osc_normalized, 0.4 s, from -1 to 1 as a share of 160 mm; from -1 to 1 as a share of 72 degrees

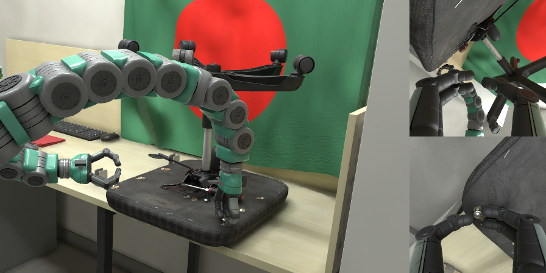R 656 -591 74, 0 0 -100, 76 65 0, 12, tips 0 -15 129, 12 14 130, -12 14 131. L 681 -235 152, 58 -82 1, 58 42 70, 11, tips 0 15 130, 12 -13 131, -12 -14 131. Camera -406 -931 591, 90 36 -25, 39 -92 7

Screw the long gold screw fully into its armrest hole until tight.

[0.004, 0.030, 0.003, -0.001, 0.000, 0.710, 0.83, 0.000, 0.012, 0.004, 0.000, -0.012, 0.003, 0.000, -0.011, 0.004, 0.000, 0.000, 0.000, 0.000, 0.000, 0.000, 0.83, 0.000, 0.000, 0.000, 0.000, 0.000, 0.000, 0.000, 0.000, 0.000]
